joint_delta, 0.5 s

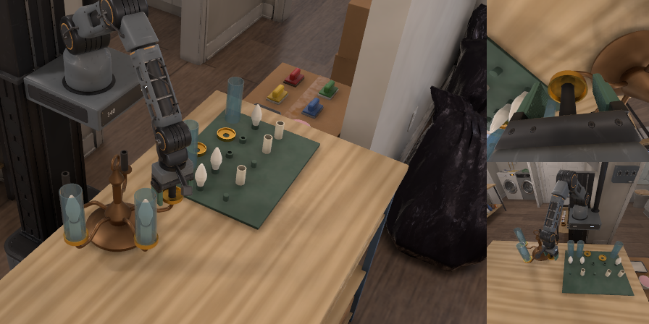R joints 25 46 94 0 39 0, 509 -209 98, 1 -1 -100, -42 -91 0, 77. Torso joints 588. Base. Camera 1191 -1239 1259, -33 69 -64, 87 49 9

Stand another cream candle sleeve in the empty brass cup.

R498458508500535502500 B500500500
